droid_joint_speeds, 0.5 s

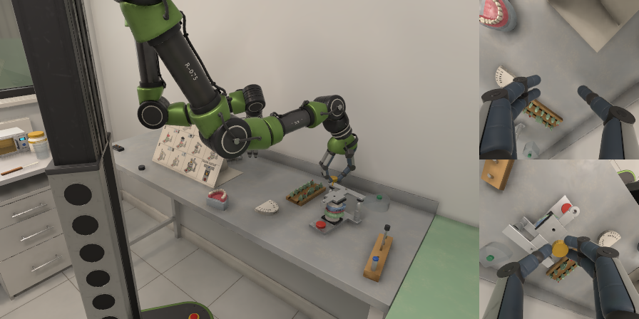R joints -17 22 78 -16 -68 -151, 625 -76 170, -10 2 -100, -98 17 10, 17, tips 0 -18 145, 12 16 146, -12 16 147. L joints -11 -6 110 -40 -95 -105, 440 223 162, 0 0 -100, 34 94 0, 56, tips 0 37 146, 12 -36 146, -12 -36 147. Torso joints 826. Base. Camera 111 -877 639, 22 88 -41, 97 -24 0

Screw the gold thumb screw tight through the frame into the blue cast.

[0.07, -0.01, -0.07, 0.17, 0.16, -0.32, 0.98, 0.000, 0.000, 0.000, 0.000, 0.000, 0.000, 0.000, 0.000, 0.000, 0.00, 0.00, 0.00, 0.00, 0.00, 0.00, 0.55, 0.000, 0.000, 0.000, 0.000, 0.000, 0.000, 0.000, 0.000, 0.000, 0.000, 0.000, 0.001, 0.001]
